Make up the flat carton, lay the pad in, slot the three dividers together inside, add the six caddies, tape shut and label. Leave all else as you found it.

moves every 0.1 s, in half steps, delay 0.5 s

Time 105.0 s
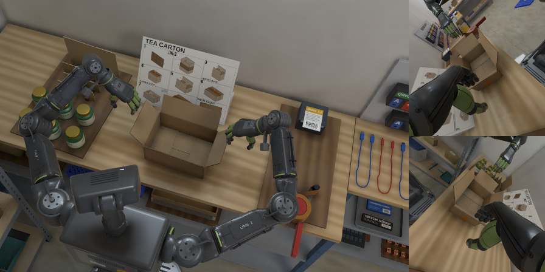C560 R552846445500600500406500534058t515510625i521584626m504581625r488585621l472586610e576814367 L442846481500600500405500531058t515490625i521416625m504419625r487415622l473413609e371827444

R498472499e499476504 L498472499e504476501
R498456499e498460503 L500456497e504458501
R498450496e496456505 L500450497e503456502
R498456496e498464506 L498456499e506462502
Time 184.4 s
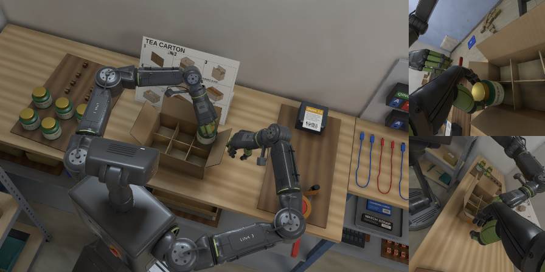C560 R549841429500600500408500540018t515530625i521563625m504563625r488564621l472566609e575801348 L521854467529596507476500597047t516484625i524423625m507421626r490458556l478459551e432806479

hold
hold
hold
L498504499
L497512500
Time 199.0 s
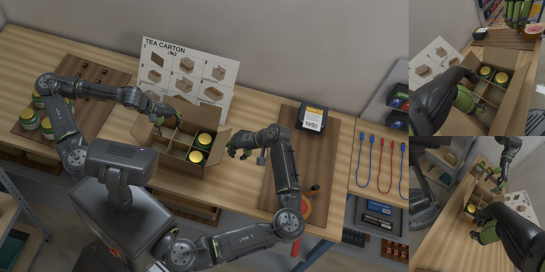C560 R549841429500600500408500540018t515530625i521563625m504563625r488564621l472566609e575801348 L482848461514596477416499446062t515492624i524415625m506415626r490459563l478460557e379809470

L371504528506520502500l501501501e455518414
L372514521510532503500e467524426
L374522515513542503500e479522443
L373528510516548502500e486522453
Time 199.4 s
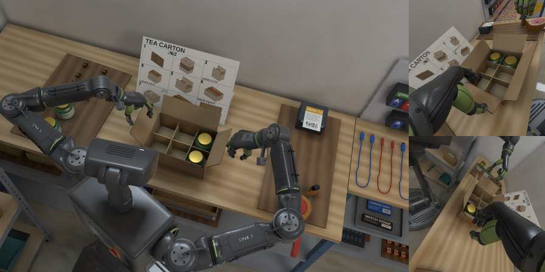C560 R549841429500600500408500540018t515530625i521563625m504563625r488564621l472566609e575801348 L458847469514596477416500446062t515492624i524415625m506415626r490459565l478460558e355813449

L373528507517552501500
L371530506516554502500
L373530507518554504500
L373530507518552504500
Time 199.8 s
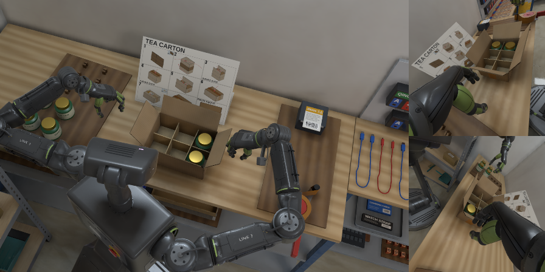C560 R549841429500600500408500540018t515530625i521563625m504563625r488564621l472566609e575801348 L426848477511597480410501457062t515492624i524415625m506415626r490460566l479461559e344816430

L375532507515548504500e502508504
L391542506510538503500
L411552506508524503500
L435550505505512504500
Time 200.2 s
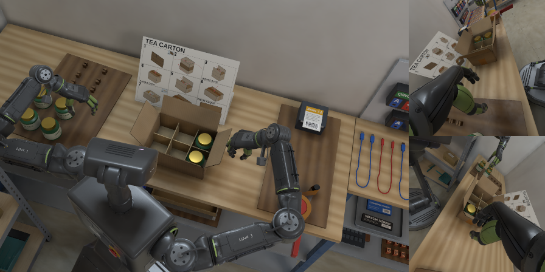C560 R549841429500600500408500540018t515530625i521563625m504563625r488564621l472566609e575801348 L402854479505599487401504487062t515492624i524415625m506415626r490460566l479461560e342820421

L458542502
L482522501
L496506499
hold
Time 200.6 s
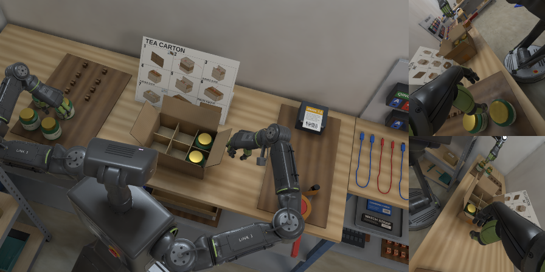C560 R549841429500600500408500540018t515530625i521563625m504563625r488564621l472566609e575801348 L372863481502600498403502526062t515492624i524415625m506415626r490460566l479461560e342822420

hold
hold
hold
L501496498
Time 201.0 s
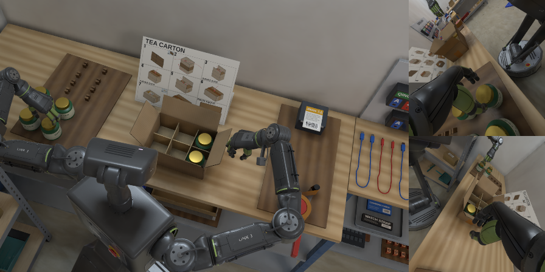C560 R549841429500600500408500540018t515530625i521563625m504563625r488564621l472566609e575801348 L361872482501600500405501531062t515492624i524415625m506415626r490460566l479461560e342823421

hold
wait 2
L502510497
L502524497
L500530497
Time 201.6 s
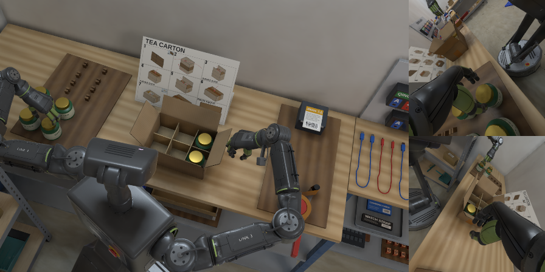C560 R549841429500600500408500540018t515530625i521563625m504563625r488564621l472566609e575801348 L362872482500600500405500531062t515492624i524415625m506415626r490460566l479461560e342823421

L500528497
L502516497
hold
hold
L500496497
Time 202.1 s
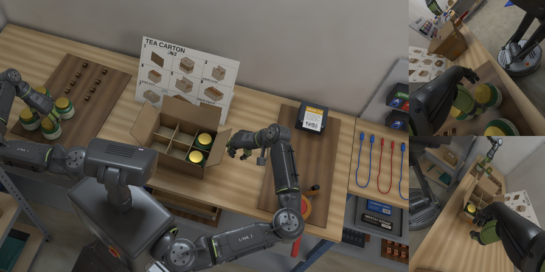C560 R549841429500600500408500540018t515530625i521563625m504563625r488564621l472566609e575801348 L362875482500600500405500531062t515492624i524415625m506415626r490460566l479461560e342823421

hold
hold
Lt500488500i500512500m500512500
hold
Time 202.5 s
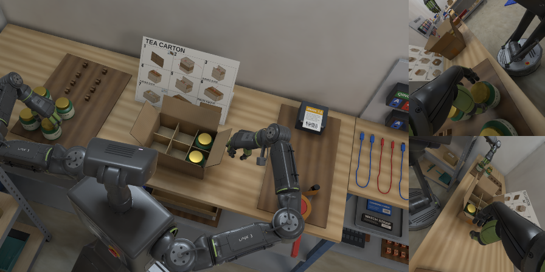C560 R549841429500600500408500540018t515530625i521563625m504563625r488564621l472566609e575801348 L362879482500600500405500531062t515492624i524415625m506415626r490460566l479461560e342824421

Lt500488500i500512500m500512500
Lt500498500i500499500m500502499
Lt501490499i499501499m500504498r500500498l500500498
Lt501483497i499504499m500506497r500500497
Lt501482497i499507499m500508498l501500497
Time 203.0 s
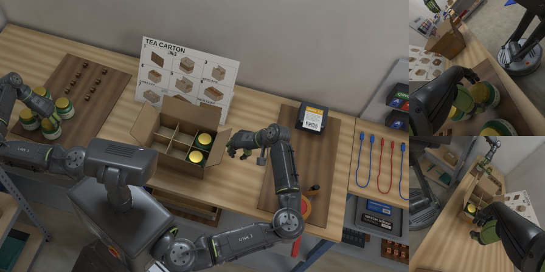C560 R549841429500600500408500540018t515530625i521563625m504563625r488564621l472566609e575801348 L362879482500600500405500531058t515490624i524417625m506417626r490460566l479461560e342824421

L501496498t501482497i499510499m500511498r500500497l501499497
L504482498r500500497
L511460499r500500497l500500498
L539446502500502500500m500511497r500500497l500500498
L579440509500504500500
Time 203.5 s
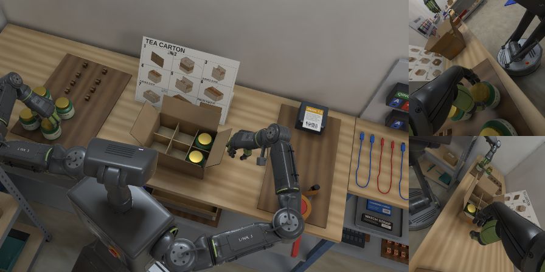C560 R549841429500600500408500540018t515530625i521563625m504563625r488564621l472566609e575801348 L362879482500600500405500531049t515485625i524422625m506421626r490460565l479461558e342824421

L607440513500504500500t500482497r500499497l500499498e510498533
L616442515500504500500
L616442515500504500500
L616444515500504500500i499508499r499499498l500499498
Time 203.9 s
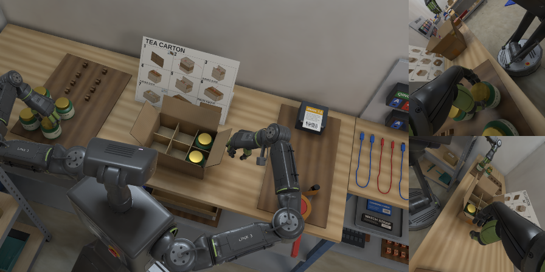C560 R549841429500600500408500540018t515530625i521563625m504563625r488564621l472566609e575801348 L362877482500600500405500531047t515485624i524423625m506422626r490460561l479460555e342823421

L614442513500504500500
L614442513501504498500
L614442513501504498500r500498499
L615442512501504498500
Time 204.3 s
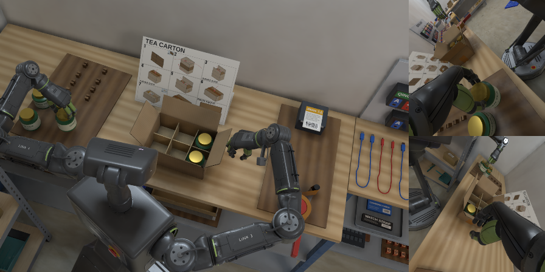C560 R549841429500600500408500540018t515530625i521563625m504563625r488564621l472566609e575801348 L383863485500600500406500534047t515485624i524423625m506422626r490459558l479460553e344822426

L615442512500504500500
L614442513500504500500
L615446509501506498500
L617454500501506498500
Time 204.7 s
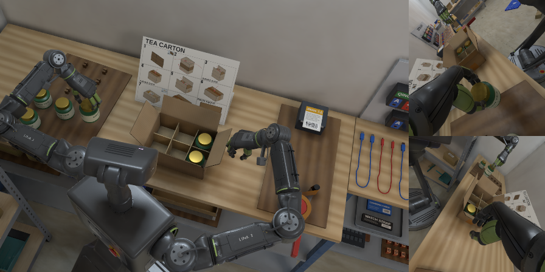C560 R549841429500600500408500540018t515530625i521563625m504563625r488564621l472566609e575801348 L408852489499600500407500537047t515485624i524423625m506422626r490459556l478459551e349817440

L619466484501506498500
L620484467501506498500e568474543
L619498456501506498500e572472538
L617504452503506500500
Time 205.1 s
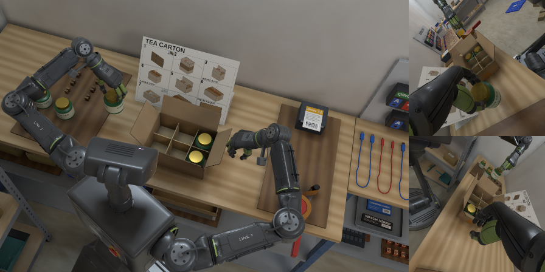C560 R549841429500600500408500540018t515530625i521563625m504563625r488564621l472566609e575801348 L430841492499600499408500539047t515485624i524423625m506422626r490457556l478459551e361811457

L614520452501506498500
L609540456500506500500
L606554459500504500500
L602560461501504498500e585504521
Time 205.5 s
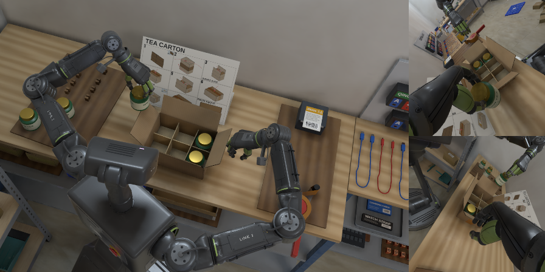C560 R549841429500600500408500540018t515530625i521563625m504563625r488564621l472566609e575801348 L459833491500600499410500544047t515485624i524423625m506422626r490457556l478459551e377805469

L579560468e566506513
L542556482
L511542493501500498500
L497518498
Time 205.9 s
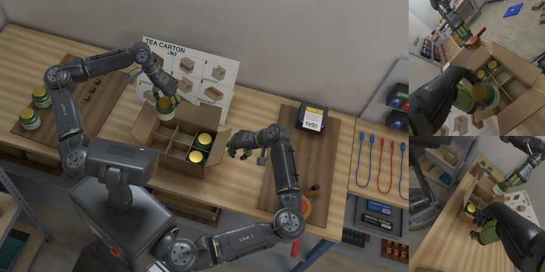C560 R549841429500600500408500540018t515530625i521563625m504563625r488564621l472566609e575801348 L481837482500600500412500548047t515485624i524423625m506422626r490457556l478459551e394802476

hold
hold
hold
L501504498
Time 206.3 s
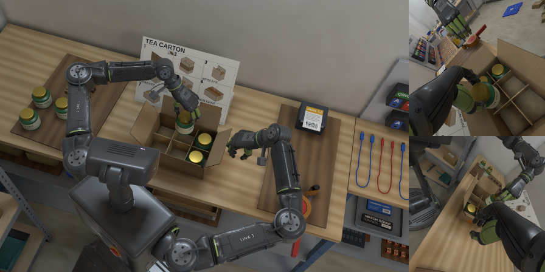C560 R549841429500600500408500540018t515530625i521563625m504563625r488564621l472566609e575801348 L501850475499600500414500550047t515485624i524423625m506422626r490457556l478459551e408803479

L502512497
L502522497
L502530497
L500538497
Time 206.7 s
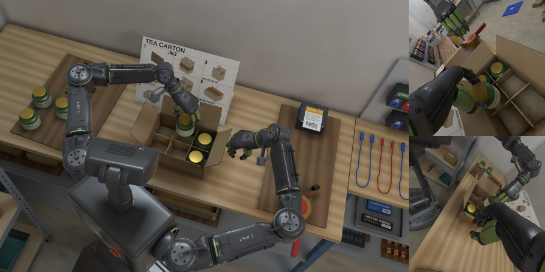C560 R549841429500600500408500540018t515530625i521563625m504563625r488564621l472566609e575801348 L501854475500600500414500550047t515485624i524423625m506422626r490457556l478459551e408805480

L500544497
L500554497
L500560497e509522502
L500556497e507518501
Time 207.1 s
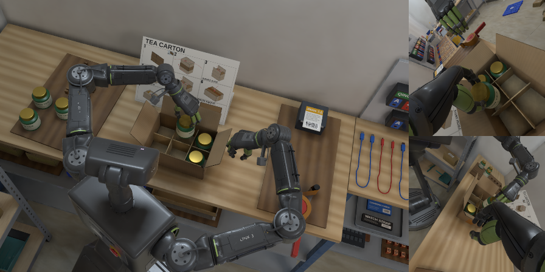C560 R549841429500600500408500540018t515530625i521563625m504563625r488564621l472566609e575801348 L502856475500600500413500550047t515485624i524423625m506422626r490457556l478459551e409806480

L500546497e507516501
L498532496
L498516499
L498506499
